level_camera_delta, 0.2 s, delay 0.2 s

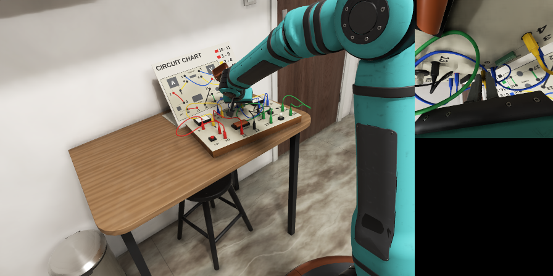R 78 468 1002, 17 70 70, -97 0 24, 10. Base. Camera 1298, -8 52 85, 99 15 0

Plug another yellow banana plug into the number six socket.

R501508501498500500490 B500500500
